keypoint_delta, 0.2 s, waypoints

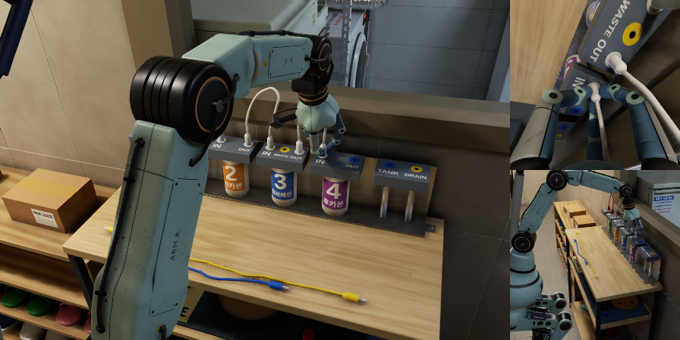R 124 545 867, 17 96 23, 31 -27 91, 12, tips 0 -13 144, 11 9 144, -14 7 146. Base. Camera 718, -3 57 82, 100 5 0

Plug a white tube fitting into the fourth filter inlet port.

R500499501500501496502499504t500498500i501500499m500500499 B500500500
